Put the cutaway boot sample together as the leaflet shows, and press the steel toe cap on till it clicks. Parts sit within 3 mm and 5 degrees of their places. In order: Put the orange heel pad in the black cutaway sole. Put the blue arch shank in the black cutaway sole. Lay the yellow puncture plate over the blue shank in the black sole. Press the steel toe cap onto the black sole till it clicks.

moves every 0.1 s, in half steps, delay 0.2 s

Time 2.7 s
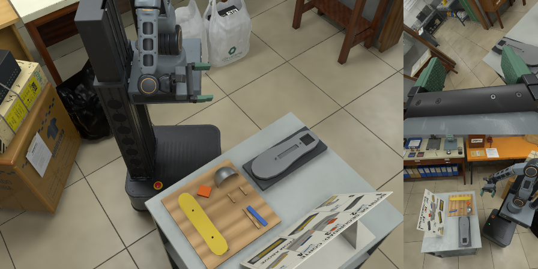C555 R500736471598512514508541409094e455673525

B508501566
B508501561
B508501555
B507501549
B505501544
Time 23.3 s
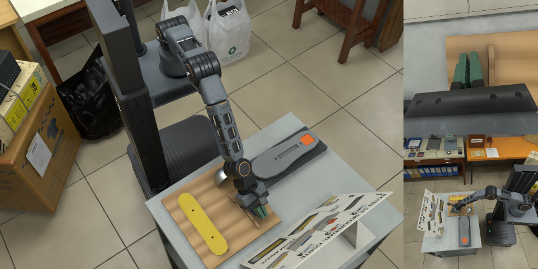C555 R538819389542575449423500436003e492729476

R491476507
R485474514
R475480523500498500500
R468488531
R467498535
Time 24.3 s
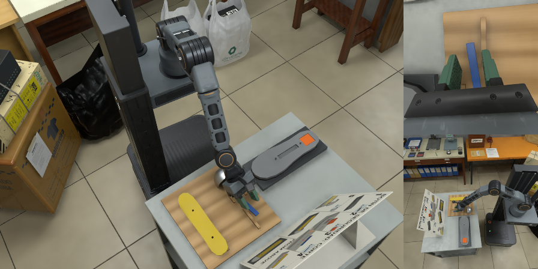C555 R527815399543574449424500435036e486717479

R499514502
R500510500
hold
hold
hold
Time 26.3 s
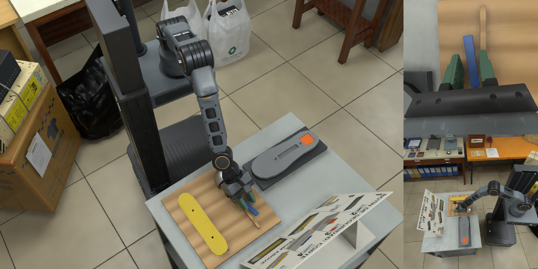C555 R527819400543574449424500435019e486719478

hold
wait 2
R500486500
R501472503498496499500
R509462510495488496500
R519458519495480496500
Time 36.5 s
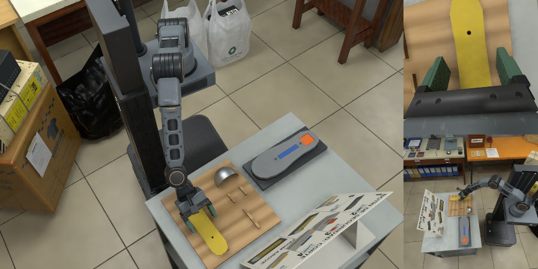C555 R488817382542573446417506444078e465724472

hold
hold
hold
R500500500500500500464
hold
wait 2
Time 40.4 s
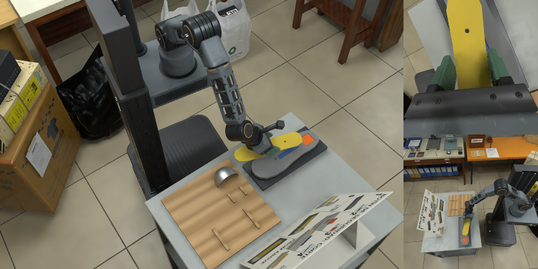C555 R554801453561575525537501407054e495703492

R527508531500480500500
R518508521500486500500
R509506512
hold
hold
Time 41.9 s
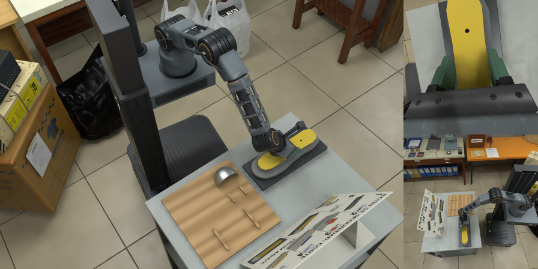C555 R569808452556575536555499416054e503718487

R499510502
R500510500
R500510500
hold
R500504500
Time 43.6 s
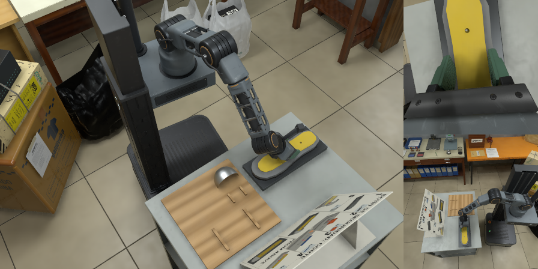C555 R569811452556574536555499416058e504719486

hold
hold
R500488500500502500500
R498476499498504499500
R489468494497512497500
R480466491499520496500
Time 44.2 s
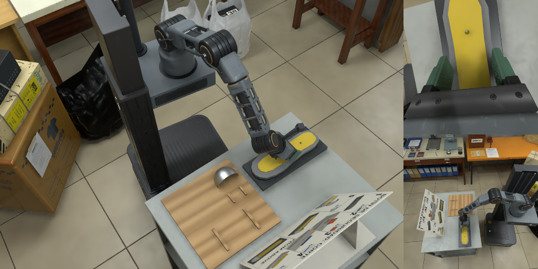C555 R569809452557574535554499416065e504718487

R470468488502528494500
R464472483502534494528
R460476482503536497500
R458480481503534499500
R458484481503534499500
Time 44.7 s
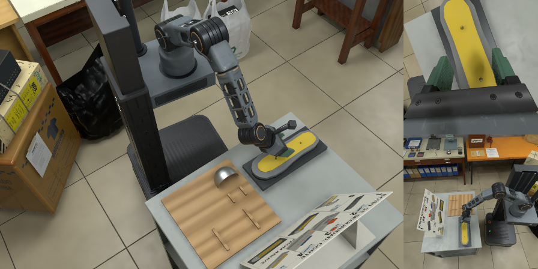C555 R560800448568571518529498404065e496706490

R456488480500534500500
R453490482500534500500
R453490482502536501500
R453492482501536503500
R452494479501534503500
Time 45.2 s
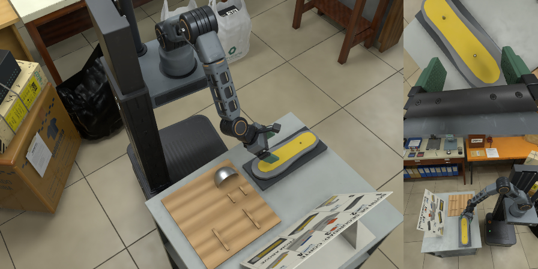C555 R548797443571571496496499400093e488698494

R452494481501534503500
R450496480501536504500
R450496480502534505500
R450498480502534505500
R448500480502536505500
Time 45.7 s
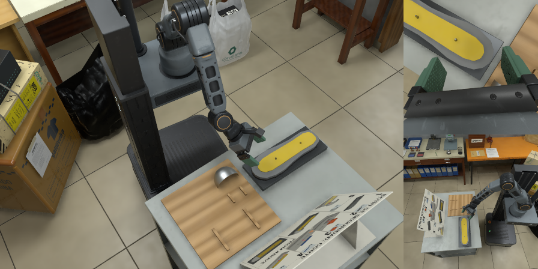C555 R536796438565573476466499406093e484693496

R447500481502534505500
R447500481502534505500
R447504481502536505500
R447506481504534506500
R445506481506534506500
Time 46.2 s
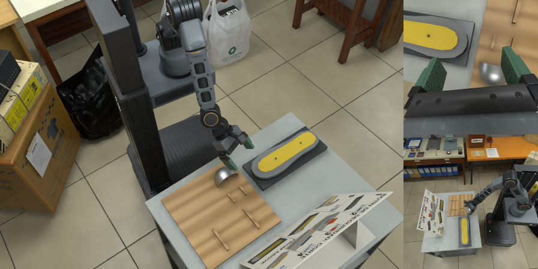C555 R521795432551576459437500422093e479690499

R451508483506530506500
R460510486504526506500
R470510489503520503500
R479510495503514503500
hold
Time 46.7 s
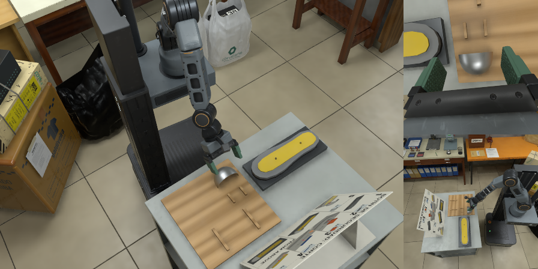C555 R508798427534580451418500443093e477689499

hold
R500500500500500500500
hold
R501502498
R507508498
R511520498
R513538498
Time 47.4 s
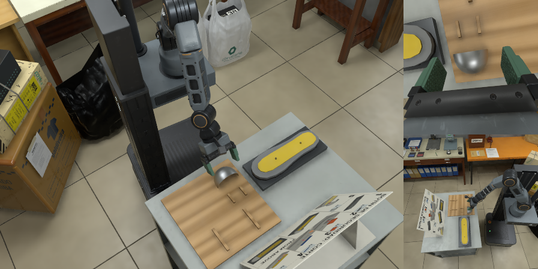C555 R506799427532581450416500446093e477690498

R511554498
R507560498
R504556499
R502546501
R499534502
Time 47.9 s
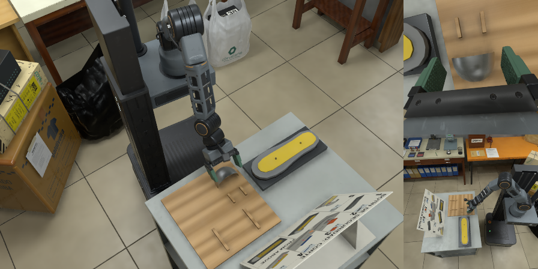C555 R509812426531581450416500446093e481699489

R500522500
R500512500
R500506500
hold
hold
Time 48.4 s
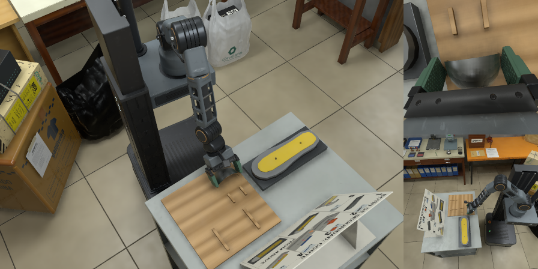C555 R509819426531581450416500446093e482703486

R500500500500500500477
hold
hold
hold
hold
hold
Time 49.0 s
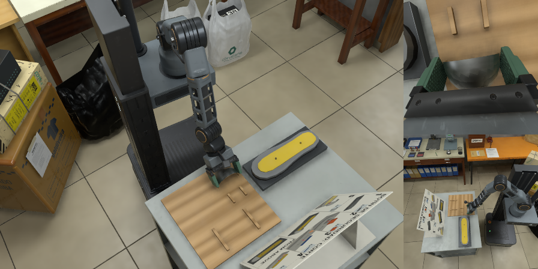C555 R509819426531581450416500446089e482703486

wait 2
R502486501499498497500
R502472501495496496500
R506462500491490497500
R514460503489480494500
R520462503490474492500
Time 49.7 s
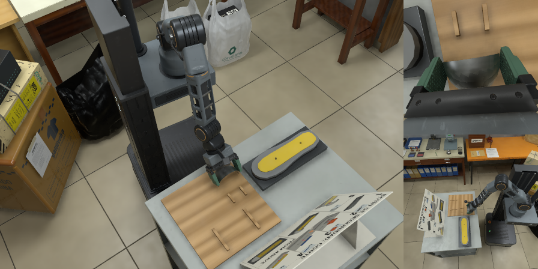C555 R510815426534579449417500444089e481701487

R526466505489468490500
R530470506491466490500
R532474507493466491500
R533476507493466491500
R535480508494464492500
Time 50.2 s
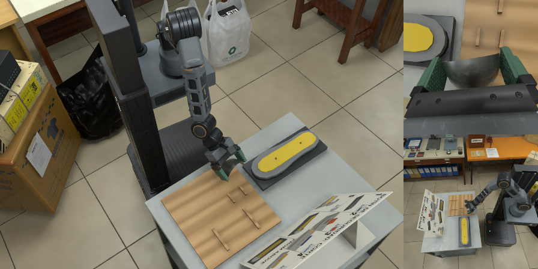C555 R517805428555570455438499422089e478697490

R535482508496464492500
R535486510498464493500
R535488510498464495500
R533488509499464497500
R532490511498462499500
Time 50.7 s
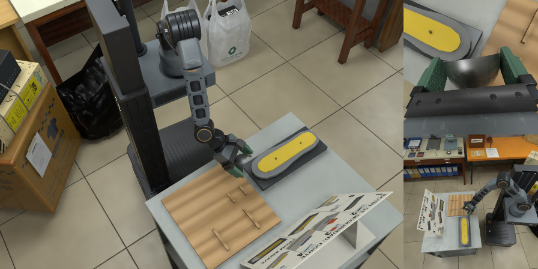C555 R527801430572565474468498405089e478699489

R530494511498462499500
R530494511499464502500
R530496511501464504500
R528498510500464506500
R526500509497466508500
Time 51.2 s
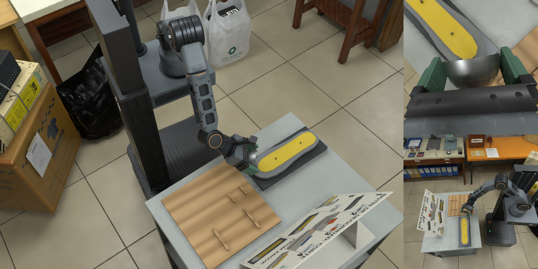C555 R535799434575566500503497400089e481703486

R526500509497466509500
R526500509498466512500
R525502509497466514500
R523504508497468514500
R519506507497472514500
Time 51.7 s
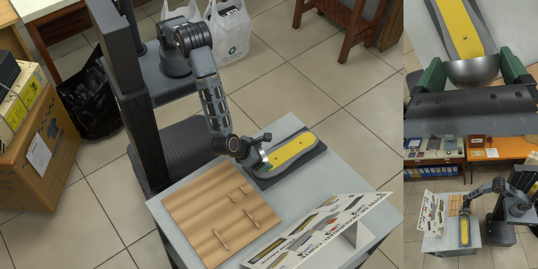C555 R542799436566573520532497405089e486706485

R517506506495476513500
R513506505497482509500
R508504503499488508500
R502504501501494504500
hold
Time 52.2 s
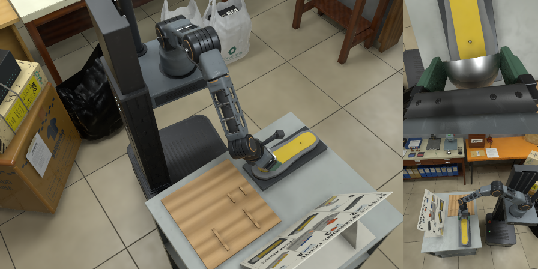C555 R546801438550581532553500415089e492712484

hold
R500498500
R500502500
R500516500
R500532500497500501500
R500536500
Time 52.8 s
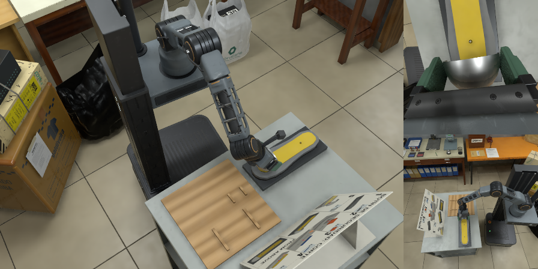C555 R547802438549581532554500416089e492713483

R500528500
R500520500
R500516500
R500514500501500498500
R500512500
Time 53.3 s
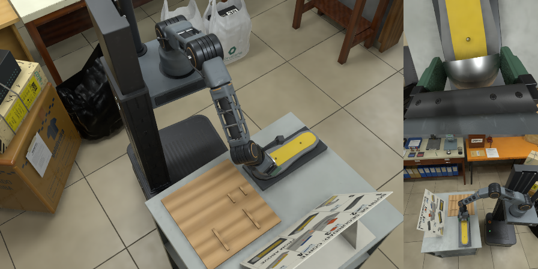C555 R547810438549581531554500416089e494717481

R500512500501500496500
R500514500503500497500
R502514501
R502514501
hold
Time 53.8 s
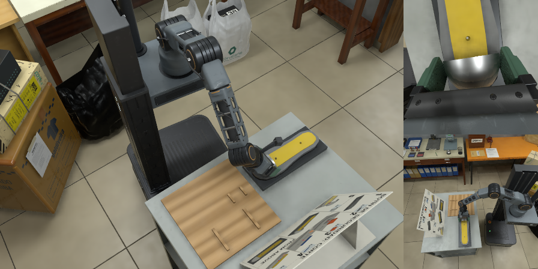C555 R546811437551580532554499416089e493719481

hold
R502508501
R502504501502500501514
R502502501
hold
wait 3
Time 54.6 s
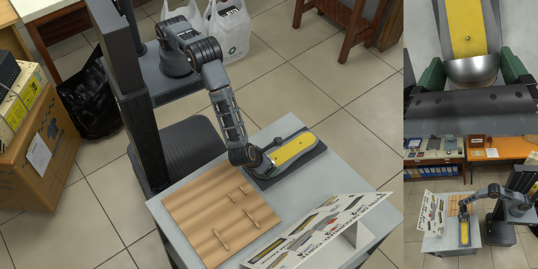C555 R546811437551579532554499416093e493718481

R500498500
R500490500
R499480502
R499464502
R497448503
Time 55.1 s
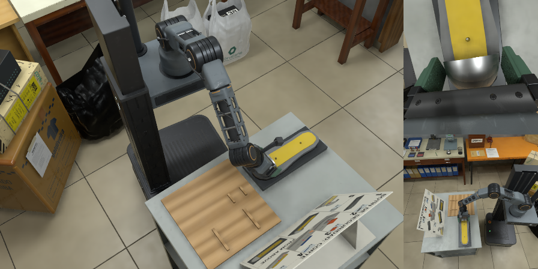C555 R547809438551579533554500416094e493717481

R493430508
R488418517
R480418527
R472426537
R470442543
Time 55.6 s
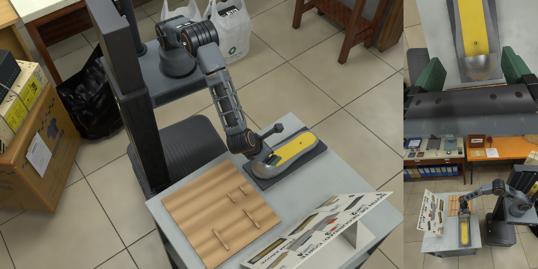C555 R544790441551580533554500416094e489703489

R470460543
R475476536
R483488526
R492496512
hold
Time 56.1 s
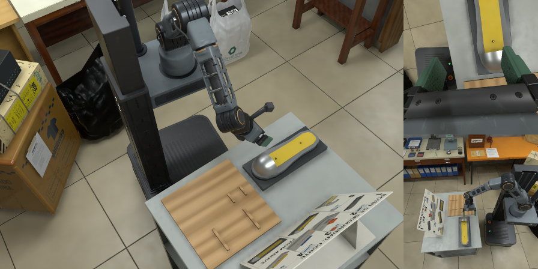C555 R537780451551580532554499416094e484692498

R500500500
hold
hold
hold
hold
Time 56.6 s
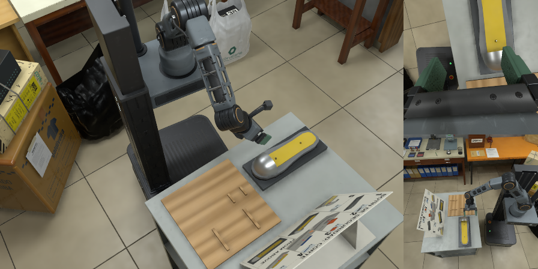C555 R536780452551579533554500416094e483691498

hold
hold
hold
hold
hold
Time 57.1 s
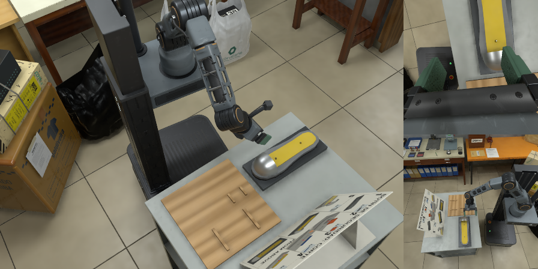C555 R536780452551579533554500416094e483692498

done
